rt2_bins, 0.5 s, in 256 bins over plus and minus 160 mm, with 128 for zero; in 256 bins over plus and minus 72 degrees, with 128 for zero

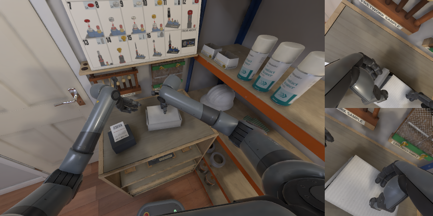R 613 -81 119, -29 4 -96, 96 3 -28, 38, tips 17 18 124, 26 73 124, 6 73 124, -13 40 67. L 619 81 159, 5 -88 -47, -37 -46 81, 40, tips 16 -18 123, 26 -75 125, 6 -75 125, -13 -40 66. Base. Head -7 47. Camera 128 -11 653, 68 -8 -73, -12 -99 0

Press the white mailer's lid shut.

0 136 128 113 128 132 128 144 128 128 128 128 129 129 128 130 128 128 128 128 107 211 114 125 142 92 148 128 128 128 128 128 128 128 128 128 128 128 128 128 128 128 128 128
